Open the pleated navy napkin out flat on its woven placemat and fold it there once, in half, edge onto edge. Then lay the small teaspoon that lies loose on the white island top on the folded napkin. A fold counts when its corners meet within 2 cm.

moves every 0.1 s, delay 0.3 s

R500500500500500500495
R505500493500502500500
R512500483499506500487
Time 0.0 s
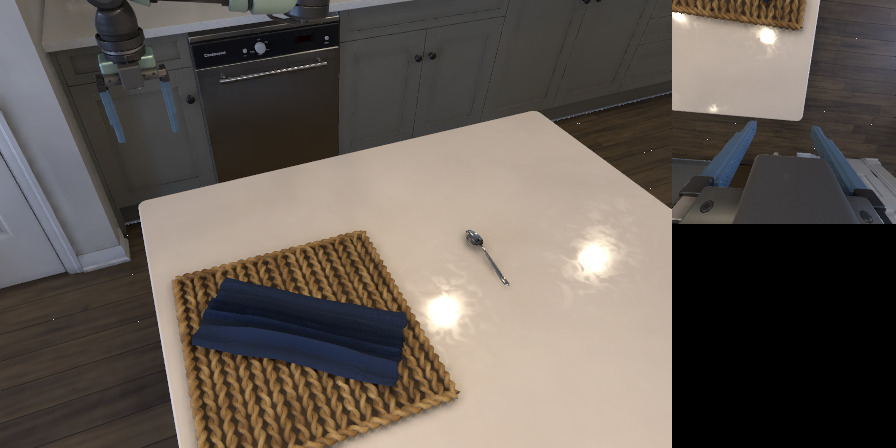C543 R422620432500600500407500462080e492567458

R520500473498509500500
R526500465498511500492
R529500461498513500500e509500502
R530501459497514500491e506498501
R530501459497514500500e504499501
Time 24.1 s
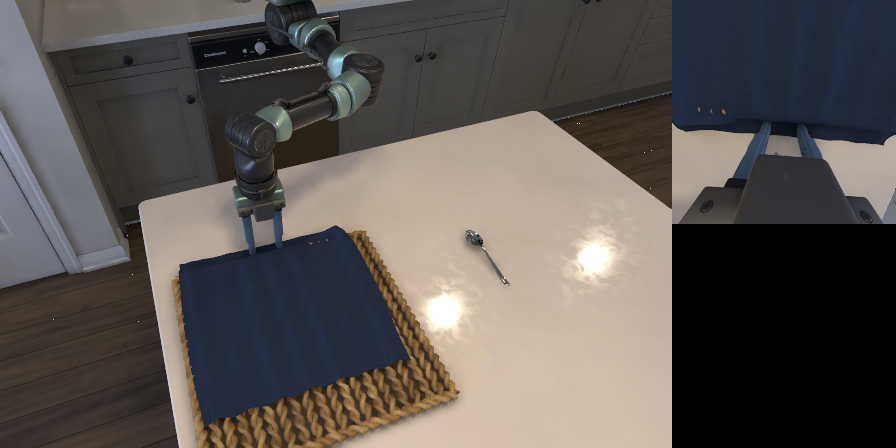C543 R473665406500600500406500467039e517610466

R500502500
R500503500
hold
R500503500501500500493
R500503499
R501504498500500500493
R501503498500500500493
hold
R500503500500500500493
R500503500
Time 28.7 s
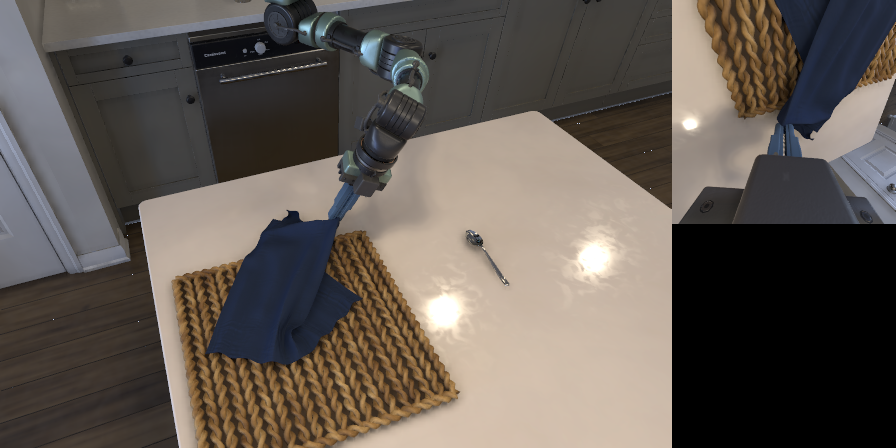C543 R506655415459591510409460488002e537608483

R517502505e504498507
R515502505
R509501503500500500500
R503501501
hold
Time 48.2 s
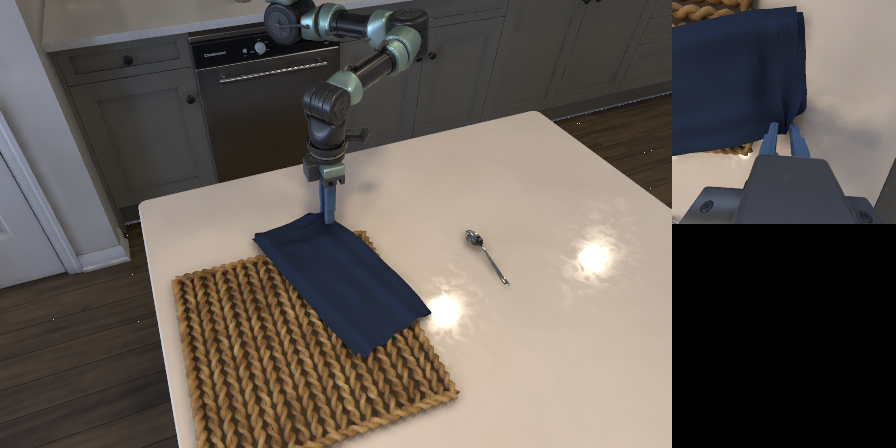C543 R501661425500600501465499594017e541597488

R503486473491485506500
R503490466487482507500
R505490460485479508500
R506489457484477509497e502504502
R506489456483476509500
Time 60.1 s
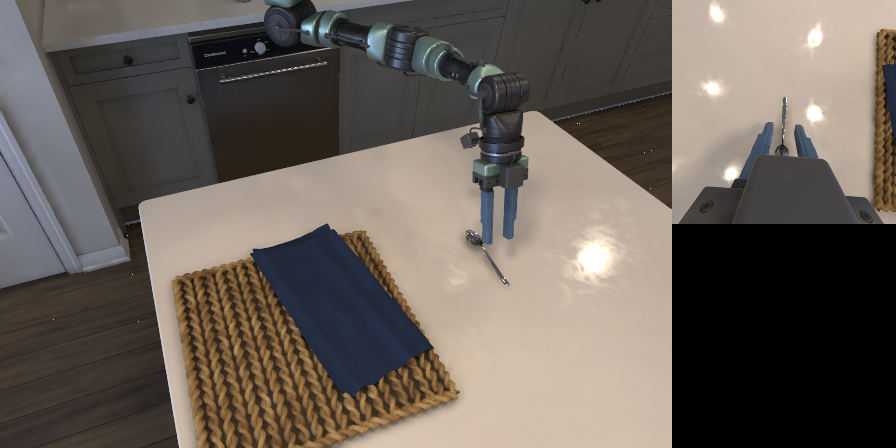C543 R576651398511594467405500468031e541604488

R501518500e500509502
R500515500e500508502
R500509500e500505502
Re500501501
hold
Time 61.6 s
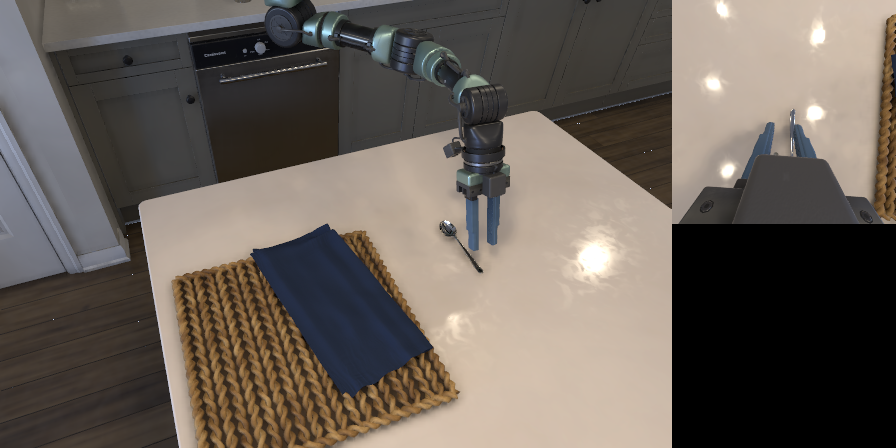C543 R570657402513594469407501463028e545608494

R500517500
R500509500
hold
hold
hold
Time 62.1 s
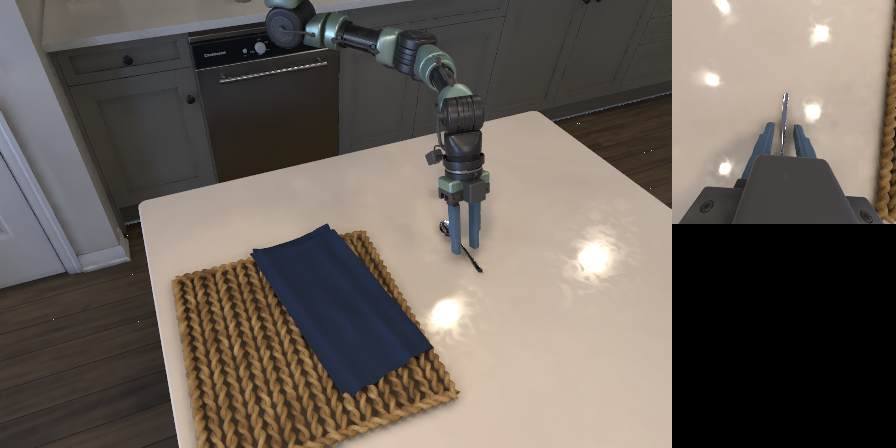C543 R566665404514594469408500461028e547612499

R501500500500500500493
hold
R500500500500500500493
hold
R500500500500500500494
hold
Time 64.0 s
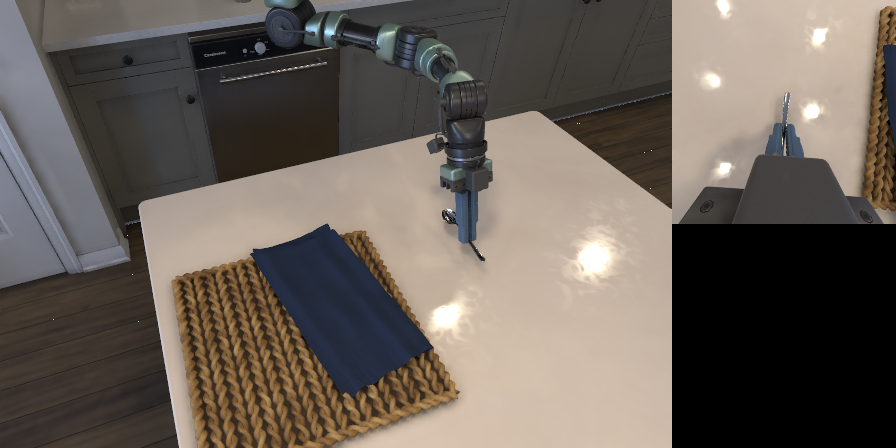C543 R564655404513594468408500461006e547607497

R453501474500497500500
R454500474500497500500
R455500475500497500500e475494471
R455499475500497500500
R454499474499497500500
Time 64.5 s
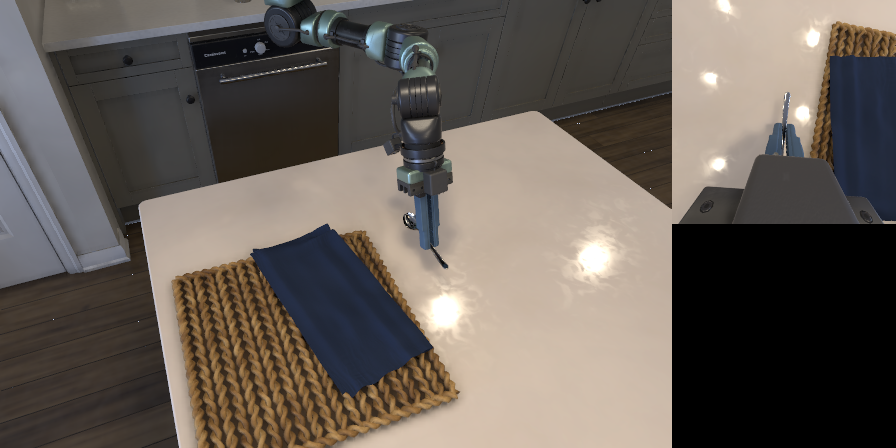C543 R540650390515594470410500455006e536603482

R456500475499497500500
R460501478500497500500
R470505484500498500500
R481510489500499500500
R491515494e491504495
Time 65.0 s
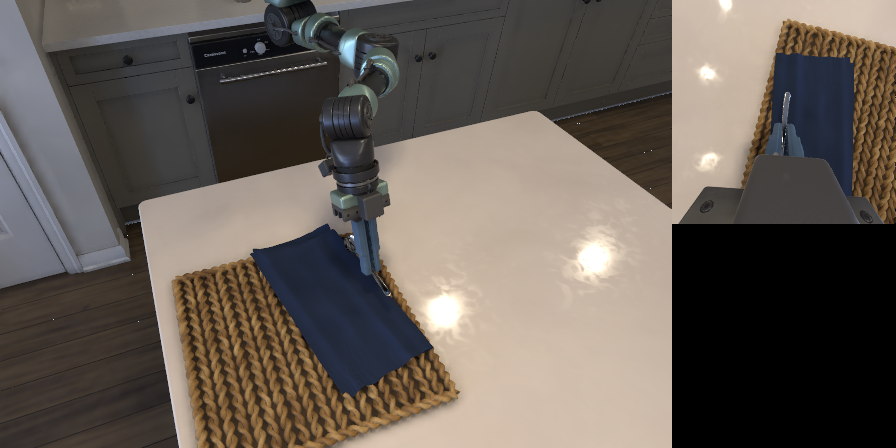C543 R517649377517594470413500451006e522601469

R497518498
R499518500
R500517500
R500510500
R501503500
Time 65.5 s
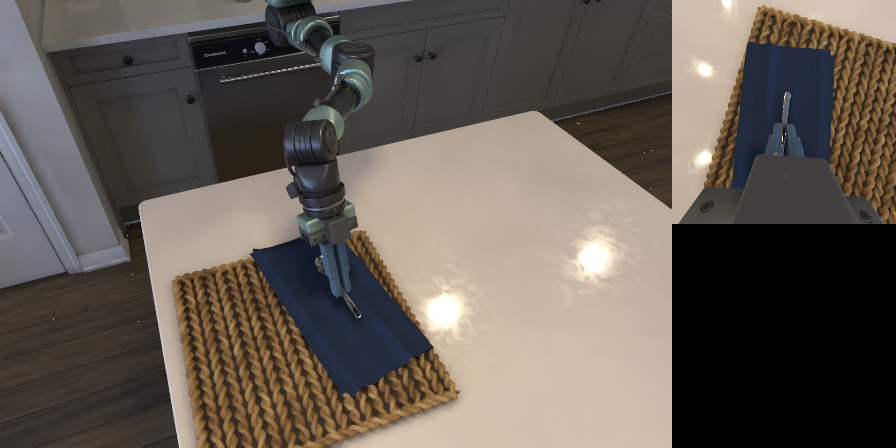C543 R508656372518594471414501449006e513603464

hold
hold
R500500500500500500516
hold
hold
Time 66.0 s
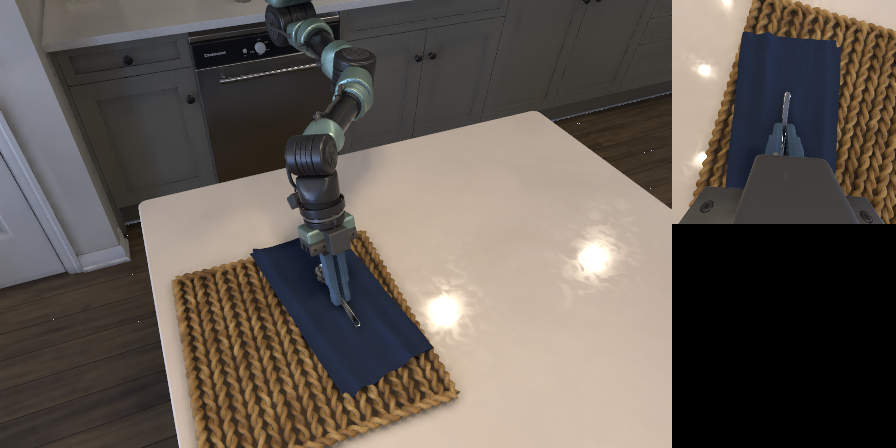C543 R508660372518594471414500449006e513606464

hold
R500498500500500500503
R500489500
R500480501500500500505
R499475504
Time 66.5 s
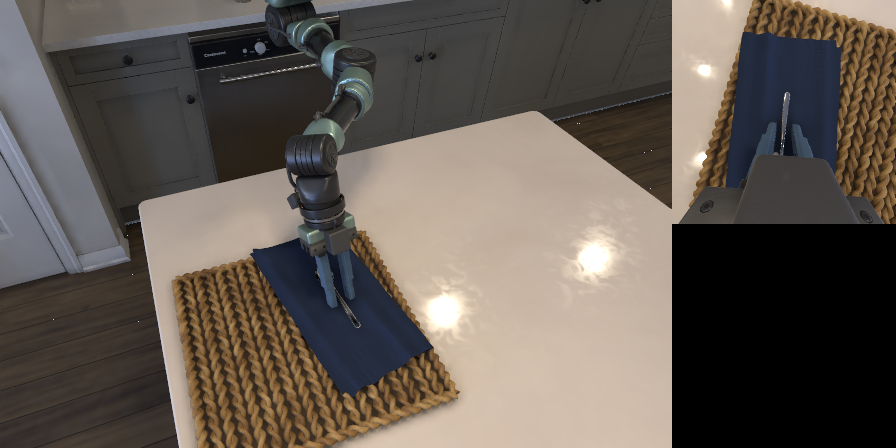C543 R508661372518594471414500449022e513606464

R499473507500500500513
R498468514e511482507
R496463521500500500512e517479513
R496462524e516480513
R496464523501500500506e511482511
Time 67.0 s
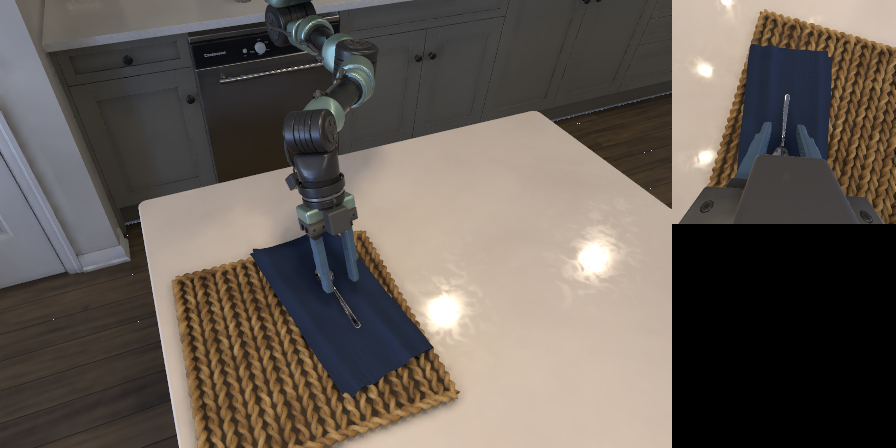C543 R508650374518594471414500449042e514601465

R496471518
R497480512
R499491506
R500498502
R500500500
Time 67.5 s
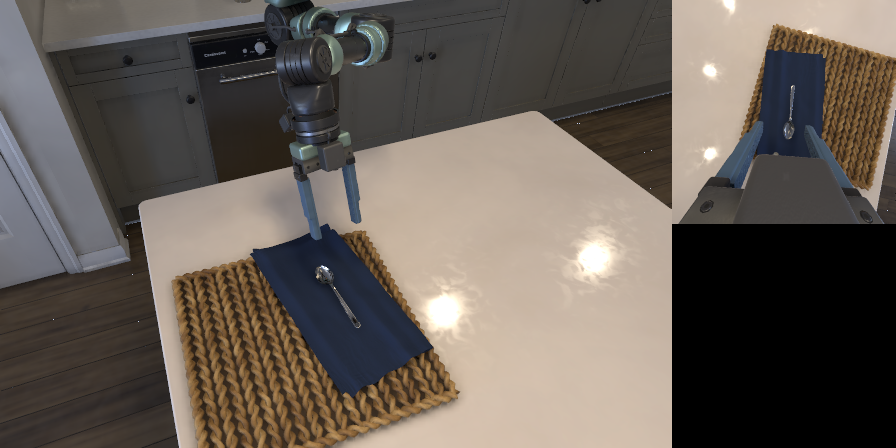C543 R506630385518594471414501449060e522591471

hold
hold
hold
hold
hold
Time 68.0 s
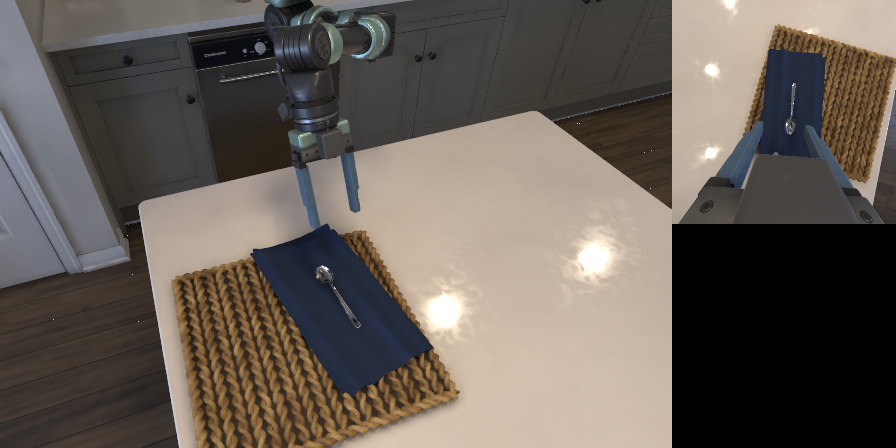C543 R505628387518594471414501449060e522590472

hold
hold
hold
hold
hold
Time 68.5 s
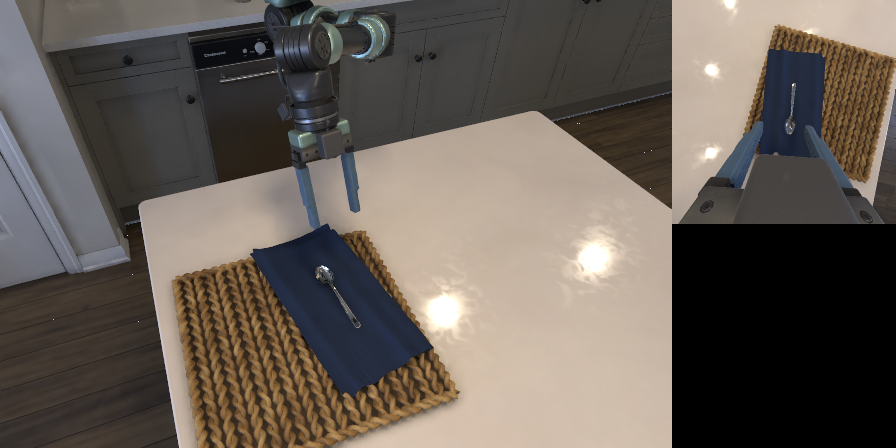C543 R505628387518594471414501449060e522590472

done
